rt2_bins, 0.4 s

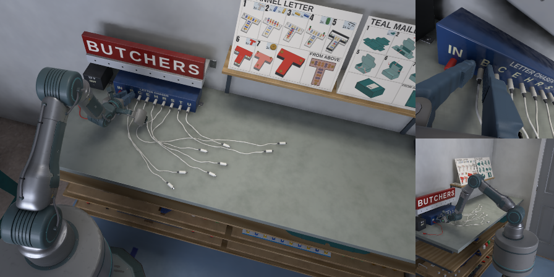R 768 -77 42, 88 -25 -40, -19 -96 18, 20. Base. Camera -260 -477 1255, 57 1 -82, 12 -99 7

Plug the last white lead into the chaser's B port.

0 100 127 148 130 129 122 198 128 128 128
